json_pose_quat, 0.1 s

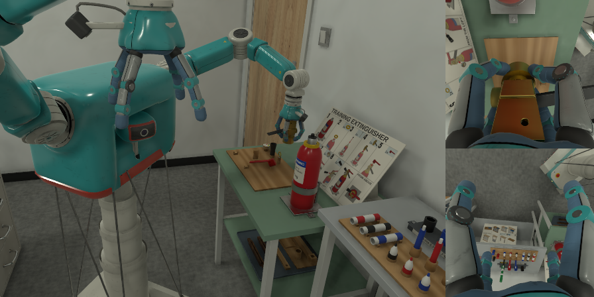R 421 -370 538, 0 0 -100, 0 100 0, 126, tips 0 -73 123, 72 0 123, 0 72 123, -72 0 123. L 483 392 219, 0 0 -100, -11 -99 0, 34, tips 0 23 122, 25 0 122, 0 -25 122, -23 0 122. Base. Camera 682 -753 683, -34 84 -42, 92 39 4
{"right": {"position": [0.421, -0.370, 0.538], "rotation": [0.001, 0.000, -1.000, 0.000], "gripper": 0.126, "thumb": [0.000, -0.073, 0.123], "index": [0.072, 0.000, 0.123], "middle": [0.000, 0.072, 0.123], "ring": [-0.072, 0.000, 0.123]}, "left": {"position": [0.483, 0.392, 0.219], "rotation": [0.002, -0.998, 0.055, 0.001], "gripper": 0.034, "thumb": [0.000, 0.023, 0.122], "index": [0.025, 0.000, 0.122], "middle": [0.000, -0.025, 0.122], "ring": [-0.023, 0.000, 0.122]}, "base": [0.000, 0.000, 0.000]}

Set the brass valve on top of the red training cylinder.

{"right": {"rotation": [0.000, 0.000, -1.000, 0.000]}, "left": {"position": [0.498, 0.379, 0.267], "rotation": [0.002, -1.000, -0.024, 0.002], "gripper": 0.020, "thumb": [0.000, 0.002, 0.111], "index": [-0.005, 0.000, 0.105], "middle": [0.000, 0.004, 0.106], "ring": [0.007, 0.000, 0.105]}}
